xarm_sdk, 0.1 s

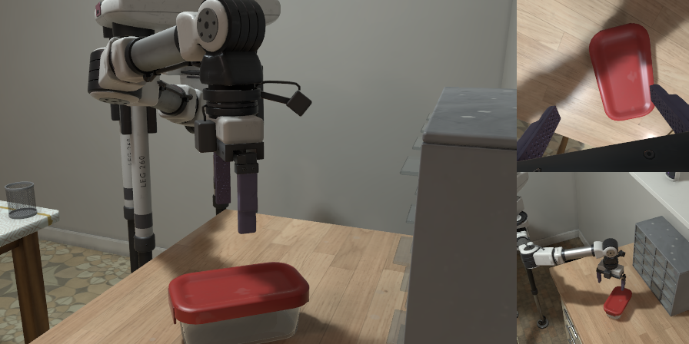R 831 -143 1064, 2 0 -100, 100 -9 2, 110. Camera 1377 -335 1265, -89 37 -26, 38 92 0
arm.set_servo_cartesian([831.2, -143.3, 1064.5, 179.0, -0.1, 85.0])
arm.set_gripper_position(849)

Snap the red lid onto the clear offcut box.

arm.set_servo_cartesian([825.8, -141.6, 1067.6, 179.2, -0.2, 85.0])
arm.set_gripper_position(850)
